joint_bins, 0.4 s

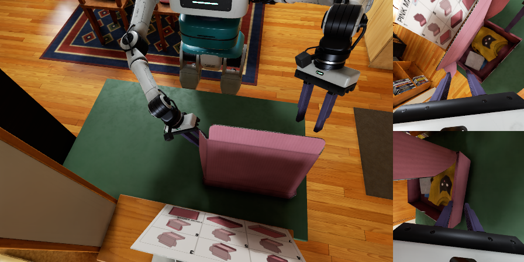R joints 73 3 -75 44 -84 67 31, 594 79 74, 0 56 -83, 3 -83 -56, 37. L joints 118 49 -98 72 90 -90 -22, 604 388 351, 36 9 -93, -63 -71 -31, 47. Torso joints 329. Base. Camera 986 180 903, -46 -15 -87, -22 97 -5

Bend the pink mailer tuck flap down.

128 128 128 128 128 128 128 73 131 133 132 158 115 139 111 99 128 128 128 128
